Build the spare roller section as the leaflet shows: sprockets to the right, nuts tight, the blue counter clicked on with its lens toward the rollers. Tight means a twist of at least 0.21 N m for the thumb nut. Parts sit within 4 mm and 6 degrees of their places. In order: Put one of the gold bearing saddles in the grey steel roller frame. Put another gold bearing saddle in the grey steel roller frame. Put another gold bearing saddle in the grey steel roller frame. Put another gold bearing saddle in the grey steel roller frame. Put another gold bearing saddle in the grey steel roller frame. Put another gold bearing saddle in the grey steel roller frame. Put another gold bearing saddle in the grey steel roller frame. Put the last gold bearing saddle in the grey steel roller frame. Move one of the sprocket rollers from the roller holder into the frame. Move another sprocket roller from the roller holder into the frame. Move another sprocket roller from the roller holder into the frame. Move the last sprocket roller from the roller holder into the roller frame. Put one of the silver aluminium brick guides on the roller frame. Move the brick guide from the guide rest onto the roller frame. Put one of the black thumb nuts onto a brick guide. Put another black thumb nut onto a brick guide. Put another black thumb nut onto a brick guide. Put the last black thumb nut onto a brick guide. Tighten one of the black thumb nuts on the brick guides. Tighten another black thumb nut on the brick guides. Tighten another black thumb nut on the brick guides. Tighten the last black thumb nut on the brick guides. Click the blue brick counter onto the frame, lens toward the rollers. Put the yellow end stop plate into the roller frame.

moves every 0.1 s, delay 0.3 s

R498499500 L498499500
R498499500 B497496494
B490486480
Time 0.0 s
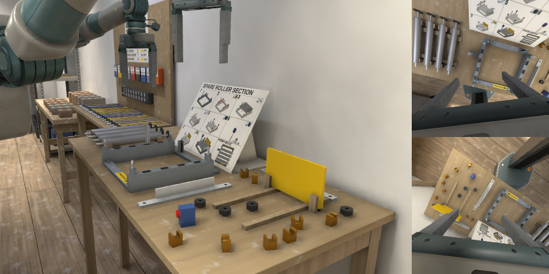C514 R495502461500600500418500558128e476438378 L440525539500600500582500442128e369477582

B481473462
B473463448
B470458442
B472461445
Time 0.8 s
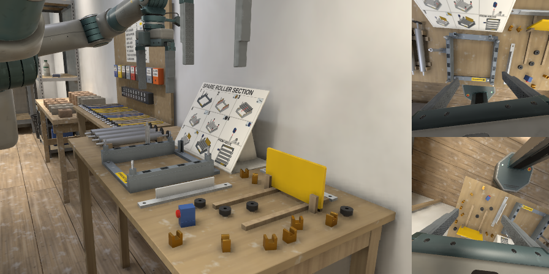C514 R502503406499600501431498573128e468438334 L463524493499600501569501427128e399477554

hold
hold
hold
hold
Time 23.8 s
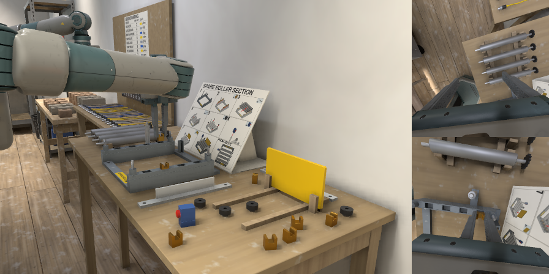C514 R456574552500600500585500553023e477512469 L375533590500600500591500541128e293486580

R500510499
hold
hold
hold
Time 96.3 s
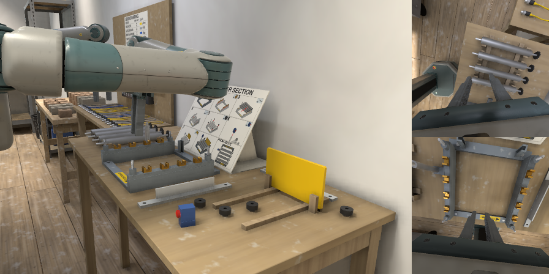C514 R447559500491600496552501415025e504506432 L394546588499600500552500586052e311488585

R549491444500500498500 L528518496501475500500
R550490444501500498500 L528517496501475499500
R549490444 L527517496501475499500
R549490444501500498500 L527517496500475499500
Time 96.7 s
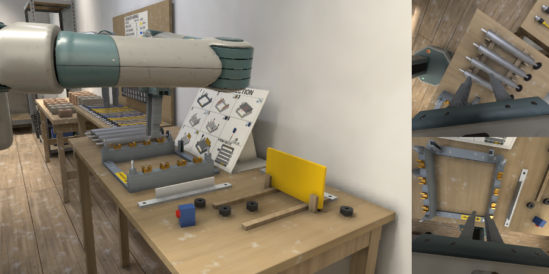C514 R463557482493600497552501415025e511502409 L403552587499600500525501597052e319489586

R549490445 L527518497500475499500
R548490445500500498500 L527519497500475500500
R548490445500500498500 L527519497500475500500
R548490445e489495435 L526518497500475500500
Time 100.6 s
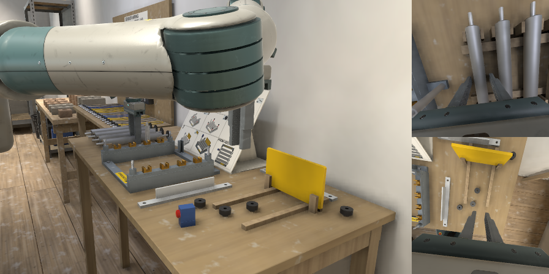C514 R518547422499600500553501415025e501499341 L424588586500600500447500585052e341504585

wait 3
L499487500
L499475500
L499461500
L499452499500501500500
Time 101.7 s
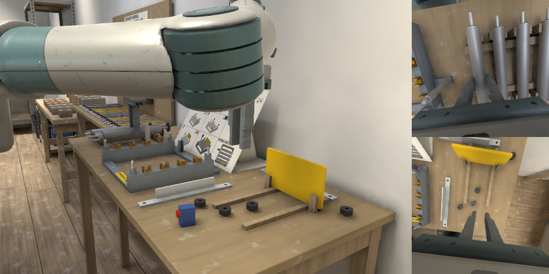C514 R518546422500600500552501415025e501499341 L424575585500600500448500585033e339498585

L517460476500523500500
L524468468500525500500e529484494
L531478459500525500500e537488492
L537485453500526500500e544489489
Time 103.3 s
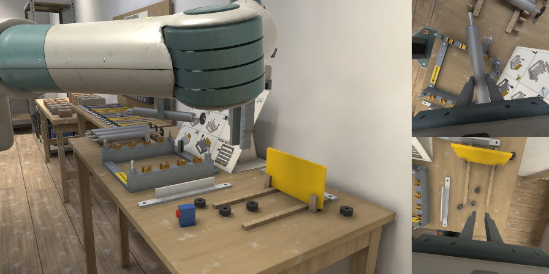C514 R518547422500600500552501415025e501498340 L464553536499600500547500588033e383487569

L516534477500525499500
L511541484500525499500
L506541491500520500500
L502537495500514500500e507521494
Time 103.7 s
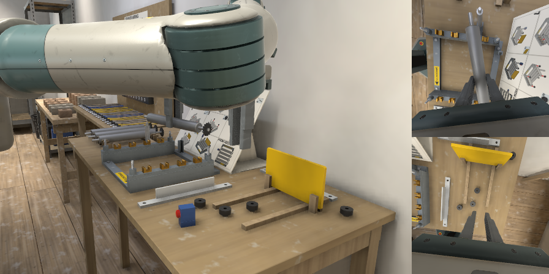C514 R518547422500600500553501415025e501498341 L473559524500600500570500571033e394490561

L500523498
L498511499
hold
hold
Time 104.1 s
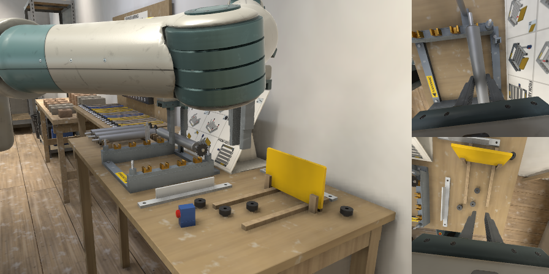C514 R518547422499600500553501415025e501498341 L475574521500600500584500554033e398499557

L498497500500501500500
L499497500
hold
hold
hold
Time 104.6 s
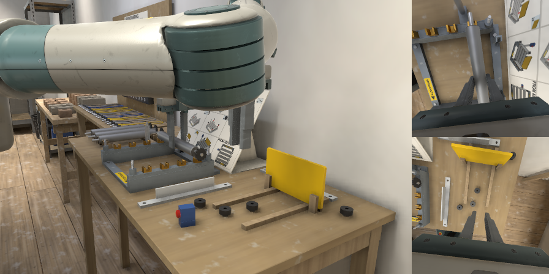C514 R518547422499600500552501415025e501498341 L475575521500600500585500553033e398500558

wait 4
L498497500
hold
hold
L498500500
L498502500
L498506500
L498508500500499500500
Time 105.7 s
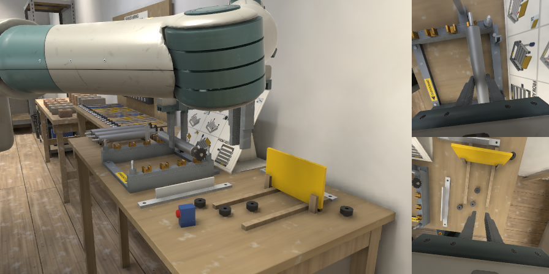C514 R518547422499600500553501415025e501498341 L475575521500600500585500553033e398500557

L498511500
L498512500
hold
L499503500
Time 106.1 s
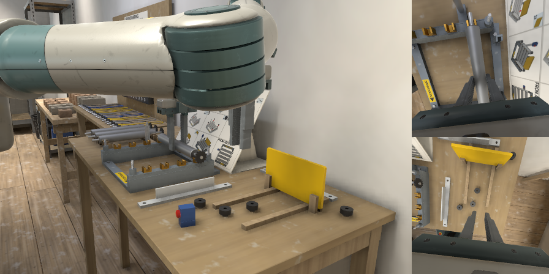C514 R518547422499600500553501415025e501498341 L475578521500600500585500553033e398502557

hold
hold
hold
L499501500500500500510
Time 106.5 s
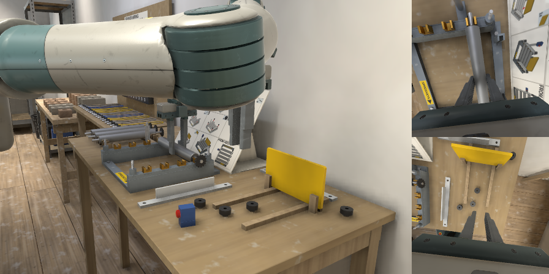C514 R518547422500600500553501415025e501498341 L475580521500600500585500553033e398503557

hold
hold
L498500500
hold
hold
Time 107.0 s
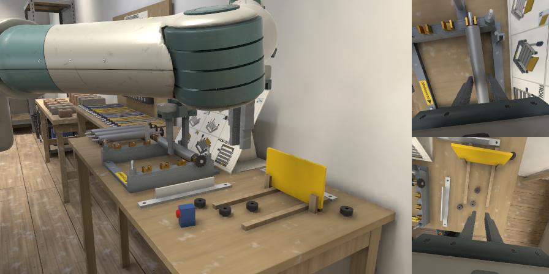C514 R518547422499600500552501415025e501498341 L475581521500600500585500553043e399503557

L498485500
L498471500500499500500
L497454502500494500500
L494446506500487500508
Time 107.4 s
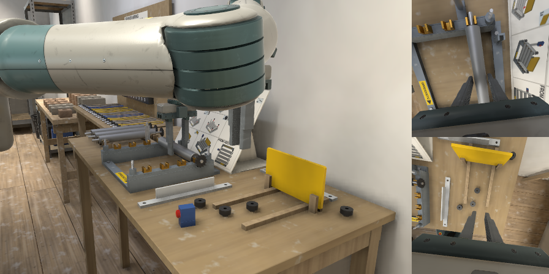C514 R518547422499600500552501415025e501498341 L475580521500600500585500553043e399503557

L488448514500481500500
L481456523500477500500
L473470534500476500500
L466481542500475500500
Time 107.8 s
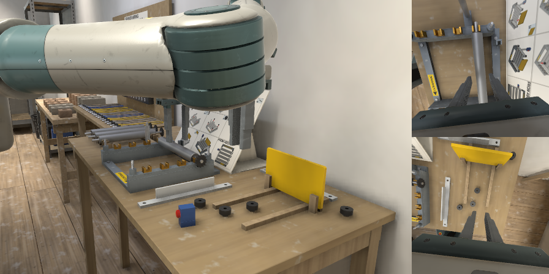C514 R518547422499600500553501415025e501498341 L474567522500600500580500560051e398497558

L461490550500475500500
L458495554500475500500
L456498556500475500500
L455499557500475500500e450497526
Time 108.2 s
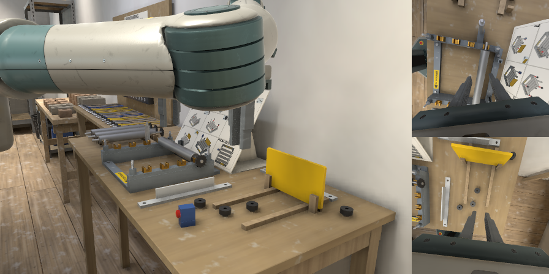C514 R518547422499600500553501415025e501498341 L465557535500600500558499581051e385490567

L455499557500475501500e450497523
L455499557500476501500
L455499556500476500500
L455499556500475500500
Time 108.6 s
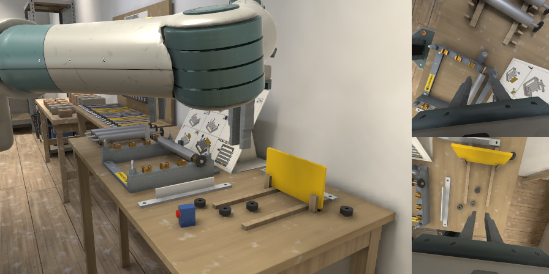C514 R518547422499600500552501415025e501498341 L451557553500600500533499594051e368489577

L455499557500475500500
L455499557500475500500
L456499557500475500500
L456501556500475500500
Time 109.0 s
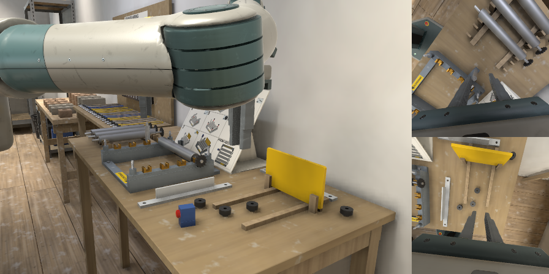C514 R518547422499600500552501415025e501498340 L437557572500600500506500600051e352489582

L460506551500475501500
L464513545500476501500
L472525535501476501500e479509502
L479533526501477500500
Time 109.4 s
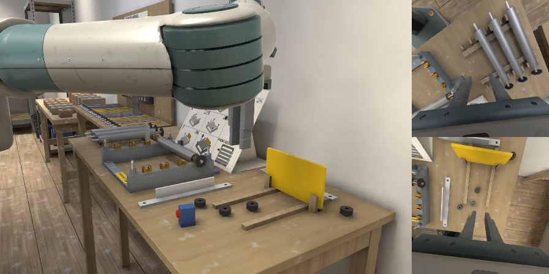C514 R518547422500600500552501415025e501498340 L423557590501600500478501597051e338491585

L486536515501481500500
L492533508500486500500
L497525503500492500500
L498517501
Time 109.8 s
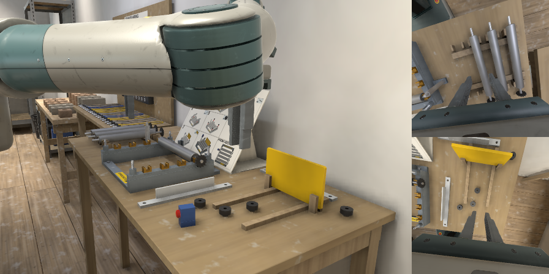C514 R518547422500600500552501415025e501498341 L416567600500600500453500588051e332495586

L499510500
L499506499
hold
hold
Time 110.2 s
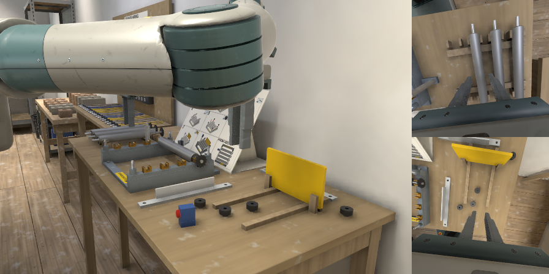C514 R518547422500600500553501415025e501498341 L415574601500600500447500585051e331498586

hold
hold
hold
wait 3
L500508498
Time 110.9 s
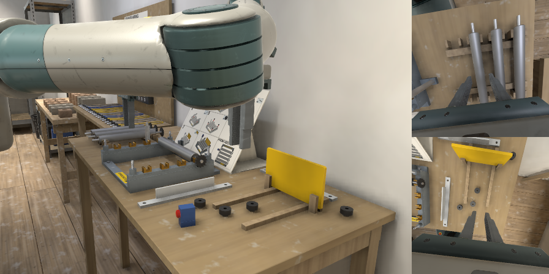C514 R518547422500600500552501415025e501498341 L415575601500600500447500585051e331498586

L500517498501500499500
L500526498
L500529499
L499526499
L499520499
L499514499
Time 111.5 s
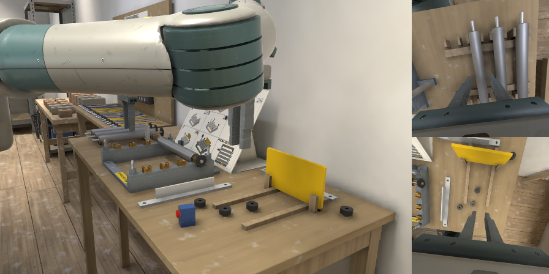C514 R518547422500600500552501415025e501498341 L415580600500600500447500585051e332502586

L499509500
L499505500
L499503500
hold
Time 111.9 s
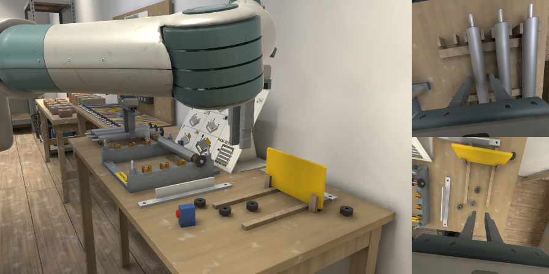C514 R518547422500600500553501415025e501498341 L415587600500600501447500585051e332504586

hold
L499499499500500500470
hold
L499499499
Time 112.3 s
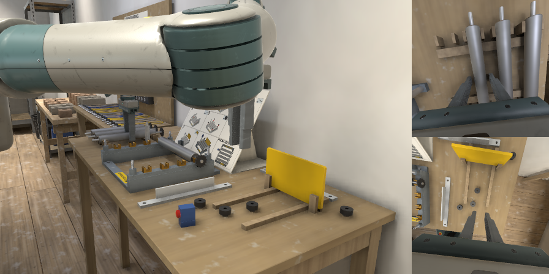C514 R518547422500600500553501415025e501498341 L415588600500600501447500585051e332505586

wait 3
L499487499
L499474499
L500460500
L500453499
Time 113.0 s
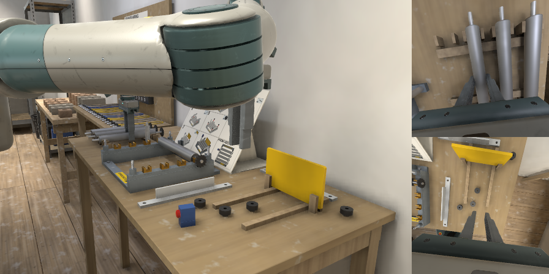C514 R518547422500600500553501415025e501498341 L415588600500600501447500585033e332505586

L500449498500504500500e503477500
L501447497500508500500e502474499
Re501499502 L505448490500515500500
L509452481500520500500
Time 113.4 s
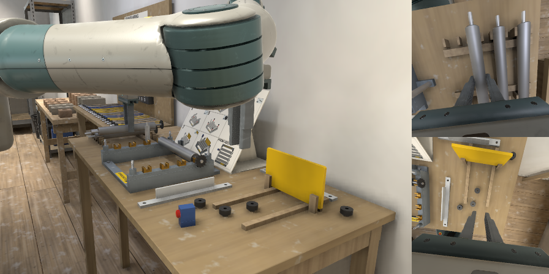C514 R518546422500600500552501415025e501498340 L415576600500600501448500585033e331499586

L516461469500524500500
L522472457500525500500
L528484448500525500500
L533491441500525500500
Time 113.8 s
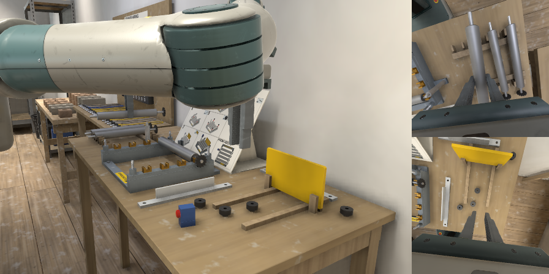C514 R518546422500600500552501415025e501498340 L417562597501600500462500593033e332492586

L535496437500526500500
L535498435499526500500
L534498435499526500500
L534498435499525500500
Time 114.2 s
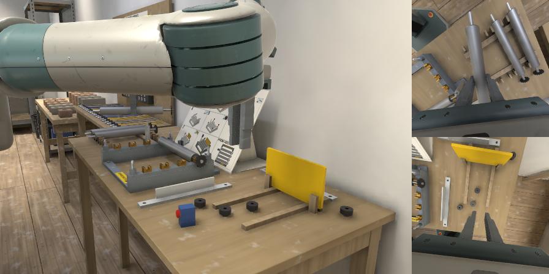C514 R518547422500600500552500415025e501498340 L428557578500600501494499600033e343489584

L534498435500525500500
L535498435500525500500
L535498435500526499500
L535498435499526499500
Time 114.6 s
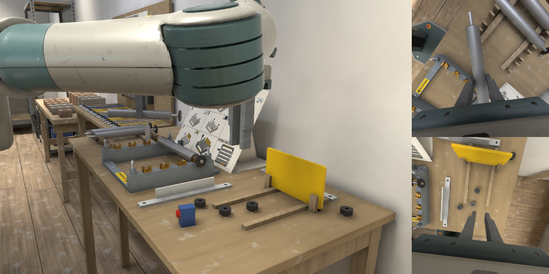C514 R518547422500600500553501415025e501498340 L440557557500600500523500597033e358489581

L534498435499525499500e554499473
L533499436500525500500e554500470
L530504441500525500500e551502469
L527512448500525500500e545509471
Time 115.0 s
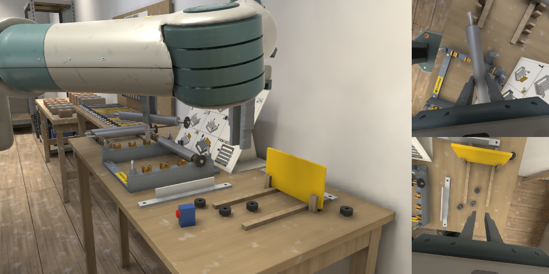C514 R518547422500600500552501415025e501498340 L452557535500600500550500587033e375489574

L521525460499525499500e533517478
L515535470499524499500e525523483
L508539483500520499500
L503536491500514499500
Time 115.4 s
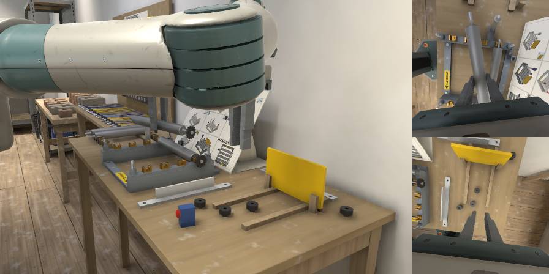C514 R518547422499600500552501415025e501498340 L461561517500600500572500569033e390491564

L500524497500508500500
hold
L499502499
hold
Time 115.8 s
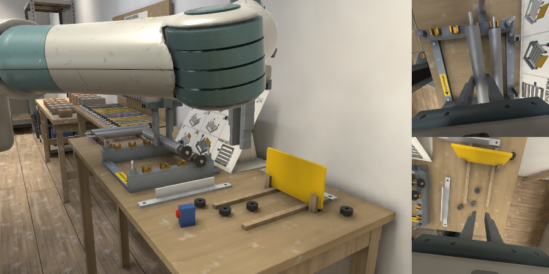C514 R518547422499600500553501415025e501498341 L464574513500600500584500554033e393499562

L498498500
hold
hold
hold
L498497501
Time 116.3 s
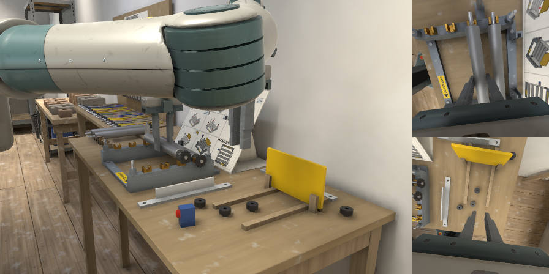C514 R518547422499600500552501415025e501498341 L464575513500600499585500553033e394499562

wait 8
L498500499501500499500
L498502499
L498506499
L498508500
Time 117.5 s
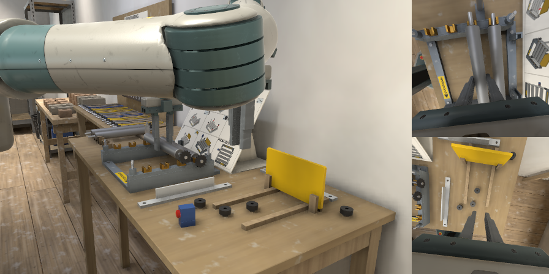C514 R518547422499600500553501415025e501498341 L464575513500600499585500553033e393499562

L498511500
L498511500
L498508500
hold
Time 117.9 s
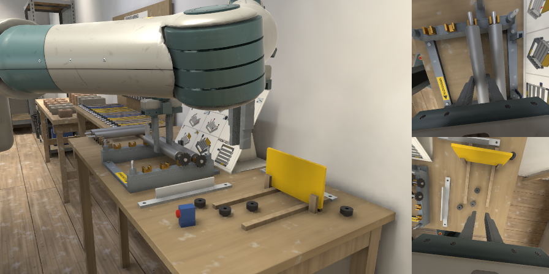C514 R518547422499600500553501415025e501498341 L463578513500600500585499553033e394501562

L499499500500500500500
hold
hold
hold
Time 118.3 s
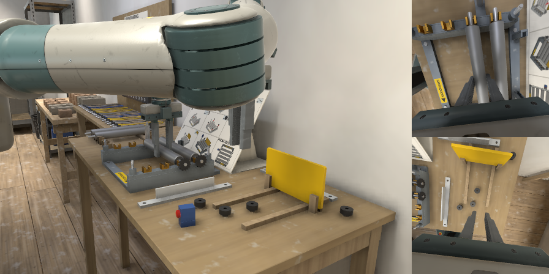C514 R518547422500600500553501415025e501498341 L463580513501600500585499553033e394503562

L499501500500500500510
hold
hold
hold
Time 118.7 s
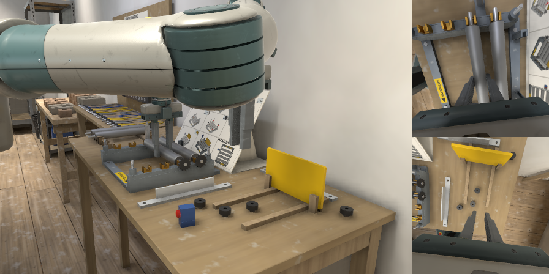C514 R518547422499600500553501415025e501498341 L463580513500600500585500553043e394503562

L498499500
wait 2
L499485500
L499471500500499500500
L497453503500494500500
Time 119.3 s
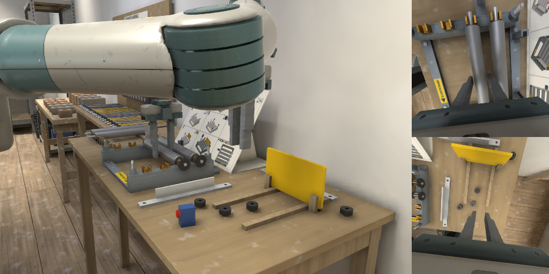C514 R518547422499600500553501415025e501498341 L463581513500600500585500553043e394503562

L494445508500487500508
L488446519500481500500
L481455530500478500500
L474470543500477500500
